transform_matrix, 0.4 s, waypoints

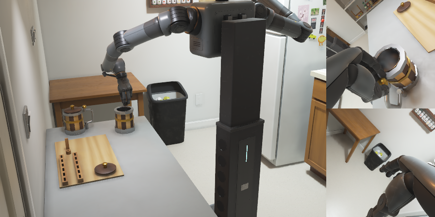R 375 -477 1342, 0 0 -100, 100 0 0, 96, tips 17 -13 122, 29 106 123, 6 107 125, -18 107 121. L 461 357 966, 1 0 -100, 100 -2 1, 16, tips 17 -31 123, 25 -63 124, 6 -64 124, -13 -42 57. Base. Camera -1296 1072 1603, 82 -45 -34, -49 -87 -3
right matrix: 0.000 1.000 -0.001 0.375 1.000 0.000 0.000 -0.477 0.000 -0.001 -1.000 1.342; gripper: 0.096; thumb: 0.017 -0.013 0.122; index: 0.029 0.106 0.123; middle: 0.006 0.107 0.125; ring: -0.018 0.107 0.121
left matrix: 0.023 1.000 0.006 0.461 1.000 -0.023 -0.003 0.357 -0.003 0.006 -1.000 0.966; gripper: 0.016; thumb: 0.017 -0.031 0.123; index: 0.025 -0.063 0.124; middle: 0.006 -0.064 0.124; ring: -0.013 -0.042 0.057
base: 0.000 0.000 0.000

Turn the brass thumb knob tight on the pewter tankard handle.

right matrix: 0.000 1.000 -0.001 0.374 1.000 0.000 0.000 -0.478 0.000 -0.001 -1.000 1.343
left matrix: 0.715 0.699 0.004 0.462 0.699 -0.715 0.001 0.356 0.004 0.002 -1.000 0.967; gripper: 0.001; thumb: 0.018 -0.044 0.120; index: 0.025 -0.058 0.123; middle: 0.006 -0.059 0.123; ring: -0.013 -0.043 0.056
